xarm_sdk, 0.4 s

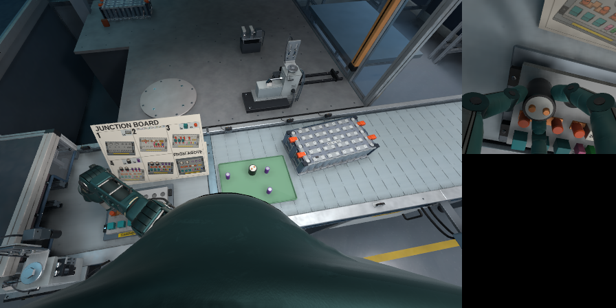R 369 460 73, 0 0 -100, -18 -98 0, 32, tips 0 -24 152, 22 12 153, -21 12 152. Base. Camera 97 -4 855, 50 -4 -87, -8 -100 0
arm.set_servo_cartesian([369.3, 460.1, 73.1, -180.0, -0.1, -10.6])
arm.set_gripper_position(184)
arm.move_thumb(0.0, -24.2, 152.5)
arm.move_index(21.5, 12.4, 152.7)
arm.move_middle(-20.5, 11.9, 151.9)
base.move(0.0, 0.0, 0.0)

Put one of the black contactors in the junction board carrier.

arm.set_servo_cartesian([368.5, 459.6, 67.8, -180.0, -0.1, -10.6])
arm.set_gripper_position(99)
arm.move_thumb(0.0, -10.4, 146.6)
arm.move_index(5.5, -0.6, 143.8)
arm.move_middle(-5.9, 3.1, 144.2)
